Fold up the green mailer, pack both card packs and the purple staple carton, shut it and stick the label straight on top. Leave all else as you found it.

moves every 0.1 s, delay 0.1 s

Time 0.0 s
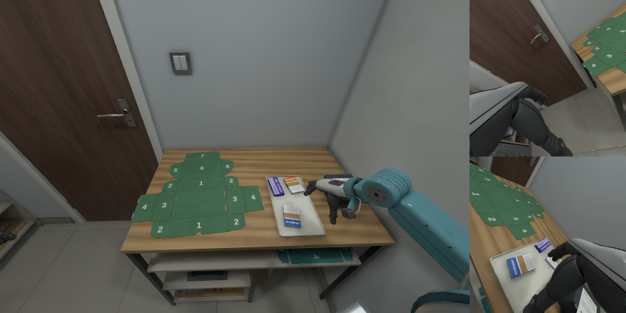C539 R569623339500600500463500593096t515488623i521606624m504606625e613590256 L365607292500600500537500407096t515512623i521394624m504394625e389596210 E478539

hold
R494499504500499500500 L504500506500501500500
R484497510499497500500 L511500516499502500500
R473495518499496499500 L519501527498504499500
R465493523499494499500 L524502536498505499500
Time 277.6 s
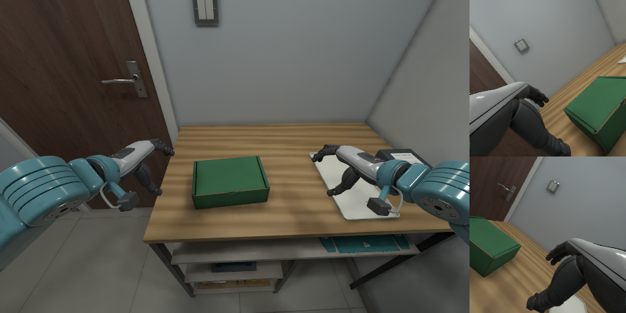C542 R558586330475591533484463591078t515500624i522593625m504593625e621582244 L455581329523591534490537408089t515505624i521401626m504401625e386584259 E498542

R513503499503501501500t500505500i500496500m500496500
R526505499506503501500t500510500i500491500m500491500
R538507499508504502500t500513500i500488500m500488500
R545508499509505502500t500512500i500488500m500488500
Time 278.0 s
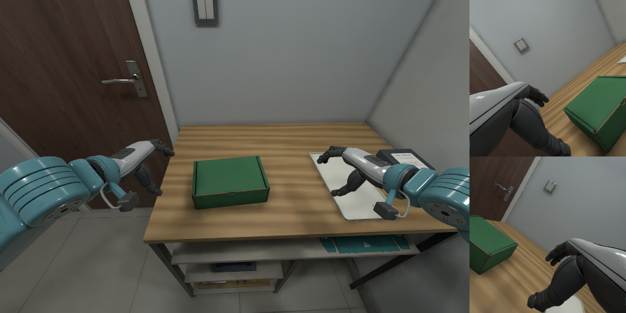C542 R563587329475590537486459590070t515504624i522589626m504589625e622581238 L455581328523591534490537408089t515505624i521401626m504401625e386584259 E498542

R549509499510506502500t500511500i500488500m500488500
R550509498511506502500t500510500i500489500m500489500
R551510498511506502500t500508500i500495500m500495500
R550510499511506501500t500502500i500496500m500496500
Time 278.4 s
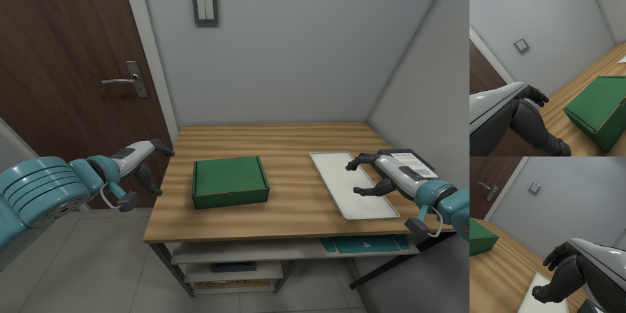C542 R582590329475582551494446584040t515518624i522574626m504574626e622582219 L455581328523591534490537408089t515505624i521401626m504401625e386584259 E498542

R549509499511506501500t500503500
R549509499510506502500i500497499
R550509499510506502500t500509499i499493499m500496499
R550510499511506502500t500501500i500499500m500499500
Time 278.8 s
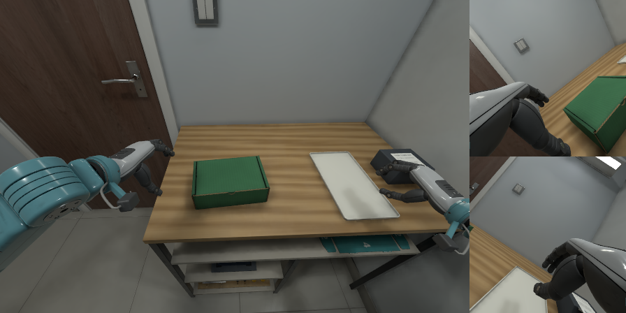C542 R603594329478573565502434575032t515523624i521570625m504570626e623575209 L455581328523591534490537408089t515505624i521401626m504401625e386584259 E498542

R550509499511505502500i500502501m500501500
R549509499511505502500m500502500
R548509499511506502500i500502500
R549509499511506502500
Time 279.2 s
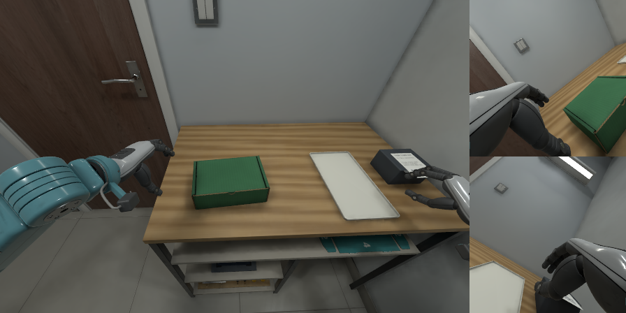C542 R624597329481561577509423564030t515524624i521569626m504570625e630558213 L455581328523591534490537408089t515505624i521401626m504401625e386584259 E498542

R548509500511505502500
R545509500510505502500
R536507499508505502500
R525504499505504501500
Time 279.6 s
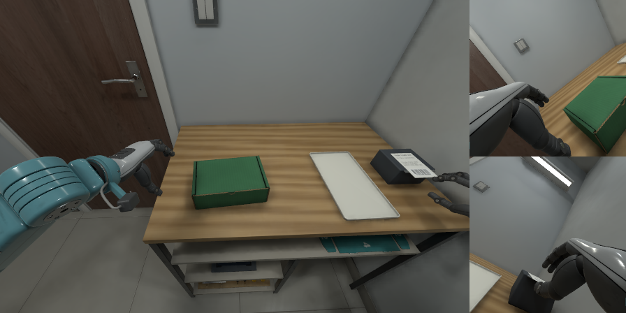C542 R644601329486548586516415550031t515524624i521570625m504570625e631559221 L455581328523591534490537408089t515505624i521401626m504401625e386584259 E498542

R513502500e500503507
R504501501501501500500e500500504
hold
hold
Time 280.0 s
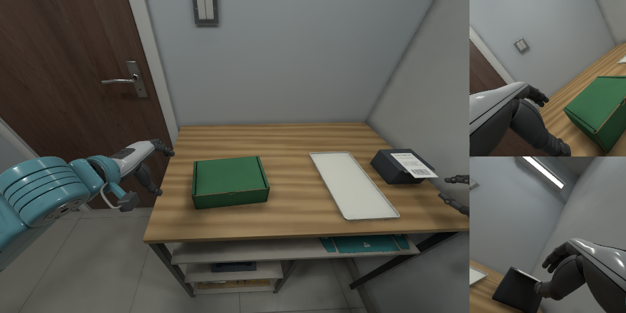C542 R651602329488544589518413545031t515524624i521570625m504570625e631561224 L455582329523591534490537408089t515505624i521401626m504401625e386584259 E498542

hold
R500505509
R499510518500501500500
R498509522
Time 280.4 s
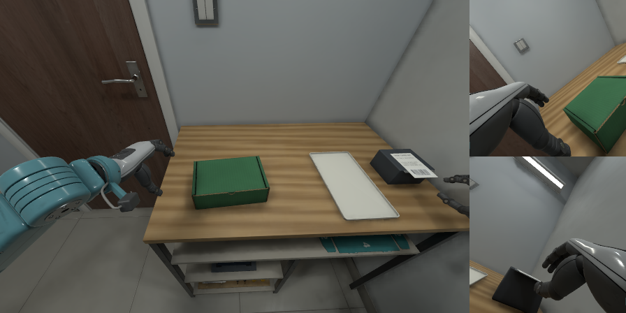C542 R651602330488544589518413545031t515524624i521570625m504570625e631563225 L455582329523591534490537408089t515505624i521401626m504401625e386584259 E498542

R497507520
R498503517
R498502515
R498501514
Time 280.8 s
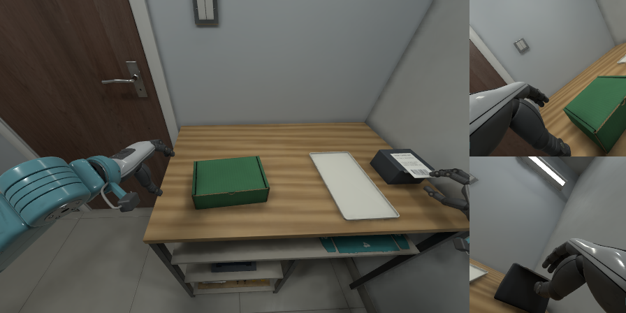C542 R650605339489543589519412545031t515524624i521570625m504570625e629570231 L455582329522591534490537408089t515505624i521401626m504401625e386584259 E498542

R498501513
R499500508
hold
hold
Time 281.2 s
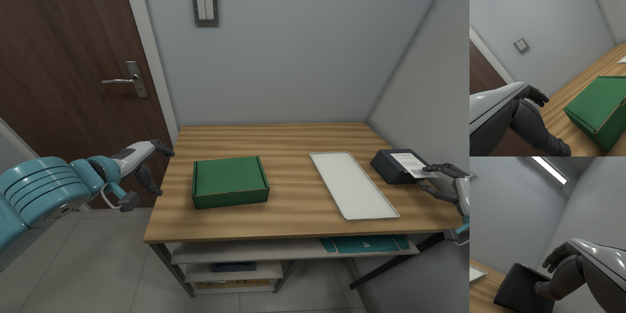C542 R650605344489543589519413545031t515524624i521570625m504570625e627572235 L455582329522591534490537408089t515505624i521401626m504401625e386584259 E498542

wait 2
Rt500505500i500495500m500495500
hold
Rt500505500i500495500m500495500
Rt500505500i500495500m500495500
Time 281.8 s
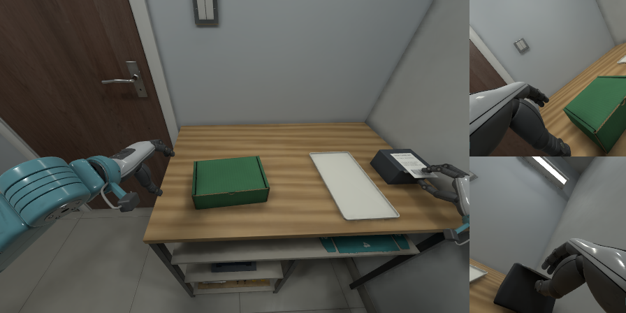C542 R650605344489543589519413545023t515528624i521565625m504566625e627572235 L455582329523591534490537408089t515505624i521401626m504401625e386584259 E498542

Ri500495500m500495500
Rt500504500i500495500m500495500
Rt500504500i500495500m500495500
Rt500504500i500495500m500495500
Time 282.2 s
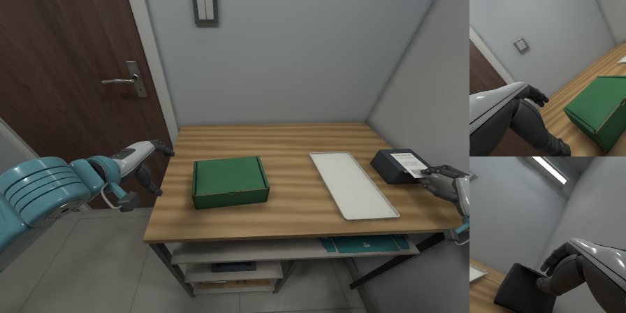C542 R650605344489543589519413545012t516533624i521560626m504560625e627572235 L455582329523591534490537408089t515505624i521401626m504401625e386584259 E498542

Rt500504500i500494500m500498500
Rt500505500i500494500m500501500
Rt499505500i500494500
Rt499505500i500498500
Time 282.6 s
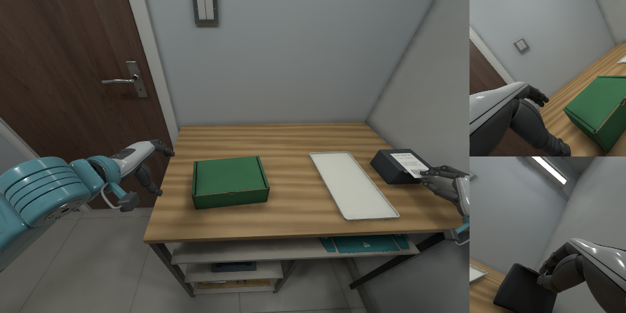C542 R650605344489543589519413545004t516538625i521554626m504559626e627572235 L455582329523591534490537408089t515505624i521401626m504401625e386584259 E498542

Rt500504500i500498499m500499500
Rt500504498i499494498m500497499
Rt501507497i499494498
hold
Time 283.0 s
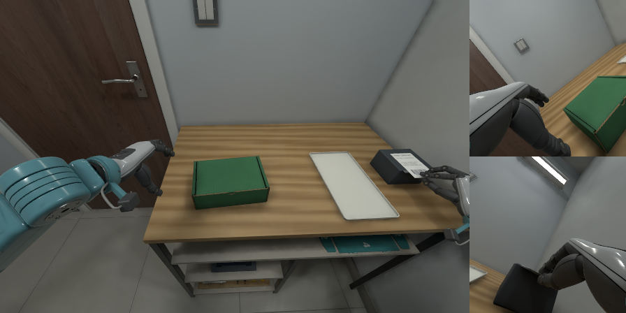C542 R650605344489543590519412545001t515538625i521552626m504558625e628572234 L455582329523591534490537408089t515505624i521401626m504401625e386584259 E498542

hold
Ri500496498
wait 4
R500499500
R500495500
R500490500
R501488500t500504499i500498499
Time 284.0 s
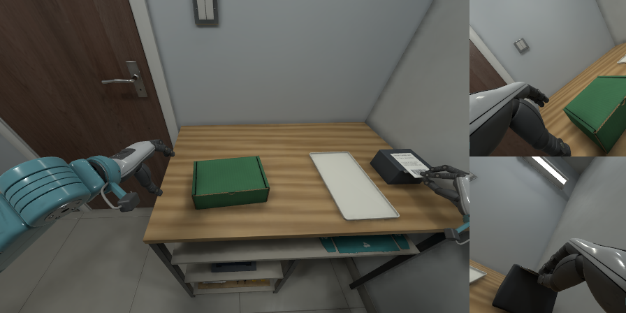C542 R649604344489543589519413545000t515539624i521550625m504557625e628572234 L455582329523591534490537408089t515505624i521401626m504401625e386584259 E498542

R501486499t500505499
R501484499t501504499
R500480501i500501500
R500475502
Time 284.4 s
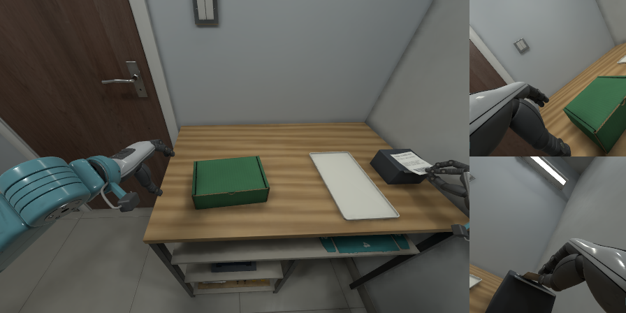C542 R650599344489544589519413545000t514539625i521548625m504557625e630567233 L455582329523591534490537408089t515505624i521401626m504401625e386584259 E498542

R500472502
R500472502e506477496
R499474502e505481497
R499476502e503487495
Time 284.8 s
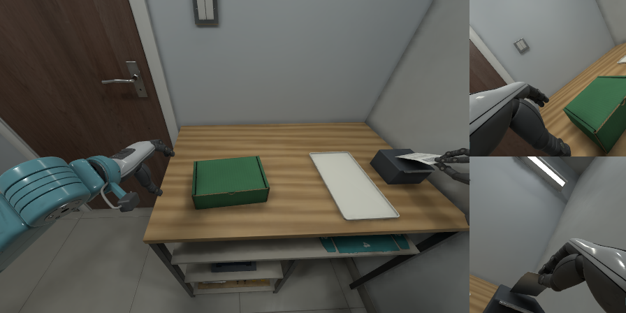C542 R650588345489544589519413545000t514539625i521548625m504557625e632559231 L455582329523591534490537408089t515505624i521401626m504401625e386584259 E498542

R500482501e501494494
R500491500e500498496
Re500500499
hold
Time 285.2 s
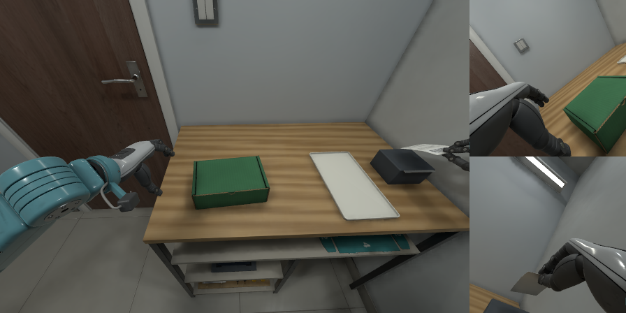C542 R649580345489544589519413545000t514539625i521548625m504557625e633555229 L455582329523591534490537408089t515505624i521401626m504401625e386584259 E498542

hold
hold
Re501494502
Re502491505
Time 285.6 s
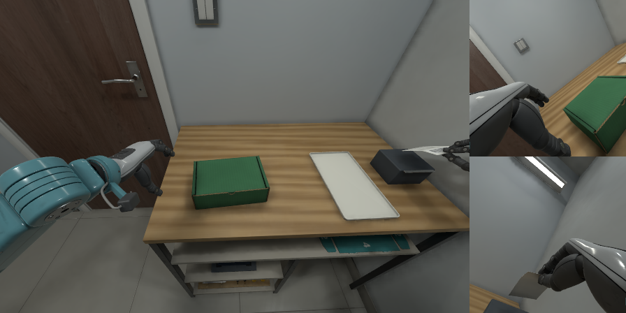C542 R649580345489543589519413545000t514539625i521548625m504557625e633555229 L455582329523591534490537408089t515505624i521401626m504401625e386584259 E498542

R497500500 L500500501499501501500t500494501i500502500m500503500
R486500500 L501499505497507502500t500489501i500508500m500509500
R471500499 L502498510495514503500t500486500i500511499m500512500
R459499498e495520482 L502496513495517503500t500489500i500510500m500512500
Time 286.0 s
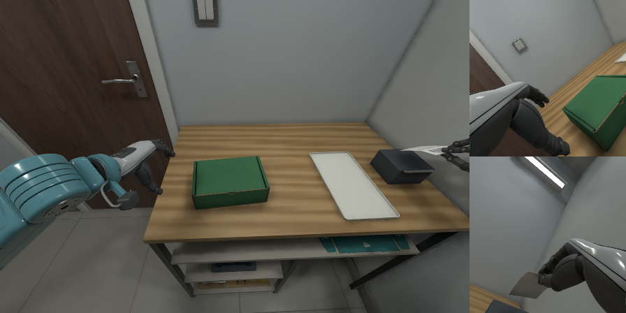C542 R647580345489544589519413545000t514539625i521548625m504557625e633554229 L455582329522592532486535407081t516500625i521404626m504405625e385583260 E498542

R452499498500499500500e493523483 L503496513494517503500t500490500i500510500m500512500
R448499498e490529485 L503496512494517503500t499489500i500512500m500512500
R447499499t502505498m500499499e488532489 L503496512494517503500t500490500i500511500m500512500
R447498499500498500500t502506498e489527495 L503496512494517503500t500491500i500512500m500512500
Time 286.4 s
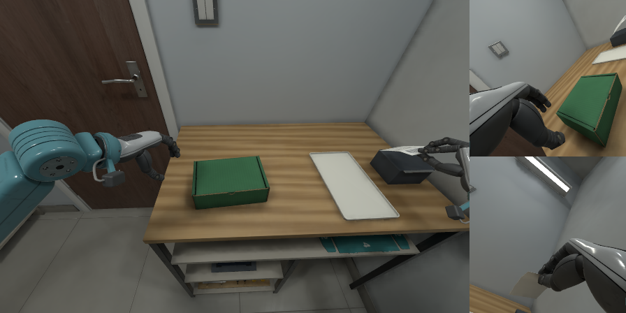C542 R631580345489544589519413545000t514539625i521548625m504557625e630565222 L456581333524595520465527410056t516488625i521417626m504419625e385577265 E498542

R447498499t502507498e496511502 L503497513495517503500t500491500i500512500m500512500
R447498498 L503497513495517503500t500490500i500512500m500505500
R447499498500499499500t503508498 L503497512494517504500t500491500i500506500m500505500
R448500498 L503496512494517504500t500496500i500504500m500504500
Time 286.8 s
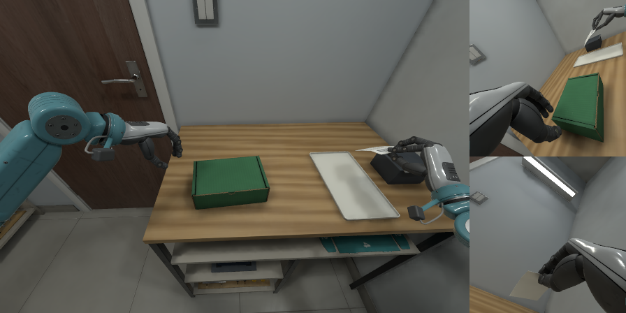C542 R606579344487543589518413545000t515539624i521549625m504557624e628570222 L457579338522597504440517422026t515475625i521434626m504434625e389573273 E498542

R449500498500498500500 L504497512494517504500m500501500
R449499498t502507498 L504497512495517503500t500494498i500506498m500502499
R448498499 L504497512495517503500t500498500i500501500m500501500
R448499499 L504497512494516504500
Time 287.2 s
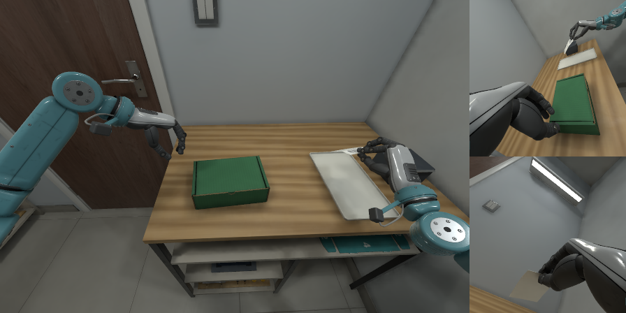C542 R584579343486543589517413545000t515540624i521549625m504557624e628571230 L459577343516598491422507438017t515470624i521439625m504437625e396567283 E498542

R448499498500498500500 L503497511495515504500
R448499498 L502498507497509502500i500499500
R447498498500498500500
R447498498 L500500500500500500500
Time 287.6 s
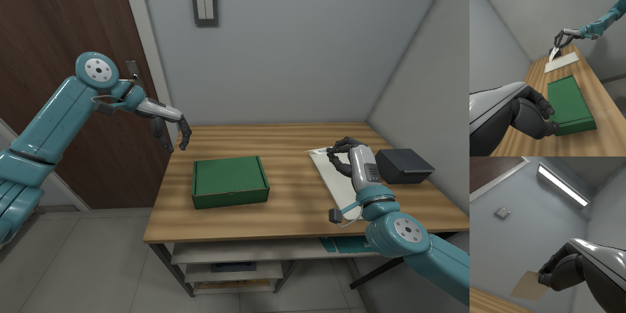C542 R562578343485543589517413546000t515540624i521549625m504557624e619585239 L459576347509598481411500455016t515469625i521438626m504438625e404561291 E498542

R448499498
R448499498500498500500
R448499498t502506498e455526518
R448499498
